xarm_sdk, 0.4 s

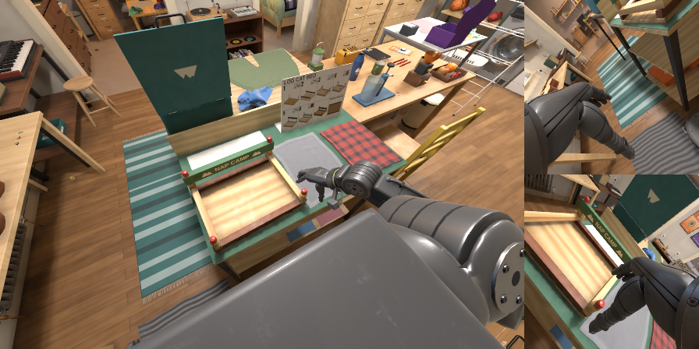R 312 -317 1053, 4 0 -100, 97 24 4, 81, tips 12 -10 103, 17 87 105, 3 89 105, -10 90 102, -23 88 86. L 139 319 884, 0 0 -100, -100 0 0, 81, tips 13 10 103, 18 -89 104, 3 -90 105, -11 -90 102, -24 -88 86. Base. Camera 112 -31 1596, 50 -26 -83, -47 -88 0
right.set_servo_cartesian([312.5, -316.5, 1052.8, 177.8, 0.5, 104.2])
right.set_gripper_position(850)
right.move_thumb(12.3, -10.1, 103.2)
right.move_index(17.4, 87.5, 104.8)
right.move_middle(3.1, 89.4, 105.0)
right.move_ring(-10.4, 90.3, 102.0)
right.move_little(-23.2, 88.1, 85.6)
left.set_servo_cartesian([139.2, 318.6, 883.6, 180.0, 0.1, -90.0])
left.set_gripper_position(850)
left.move_thumb(12.7, 10.3, 103.3)
left.move_index(17.7, -89.0, 104.3)
left.move_middle(3.3, -89.5, 105.3)
left.move_ring(-10.6, -90.1, 102.1)
left.move_little(-23.7, -87.9, 85.8)
base.move(0.0, 0.0, 0.0)

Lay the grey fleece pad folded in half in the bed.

right.set_servo_cartesian([312.6, -316.9, 1052.4, 177.8, 0.4, 104.2])
right.move_thumb(12.4, -10.2, 103.2)
right.move_index(17.3, 88.8, 104.6)
right.move_middle(3.0, 89.6, 105.0)
right.move_ring(-10.3, 90.5, 101.8)
right.move_little(-23.1, 88.4, 85.7)
left.set_servo_cartesian([139.6, 318.4, 883.7, 179.9, 0.1, -90.0])
base.move(15.1, -97.2, -0.1)
